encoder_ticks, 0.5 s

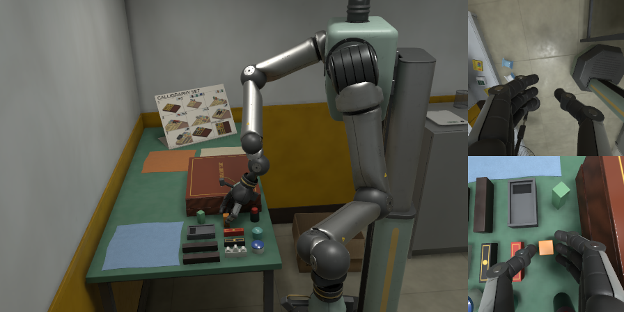R joints 71 -1 -128 88 -41 -47 -112, 456 66 43, 48 13 -86, 27 -96 0, 30, tips 0 -25 145, 23 23 147, 0 23 146, -23 23 146. L joints -15 7 60 102 58 -109 -21, 116 610 101, -1 0 -100, 7 -100 0, 26, tips 0 23 145, 23 -21 147, 0 -21 147, -23 -21 147. Torso joints 909. Base. Camera 164 1251 858, 19 -88 -42, -98 -20 -4
2854,2032,589,3055,1587,1513,778,30,0,-25,145,23,23,147,0,23,146,-23,23,146,1876,2128,2728,3209,2708,803,1804,26,0,23,145,23,-21,147,0,-21,147,-23,-21,147,909,0,0,2048

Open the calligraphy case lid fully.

2919,2114,724,3202,1367,1536,953,30,0,-25,145,23,23,146,0,23,147,-23,22,146,1875,2127,2728,3210,2708,803,1805,26,0,24,145,23,-21,147,0,-20,147,-23,-21,147,909,0,0,2048
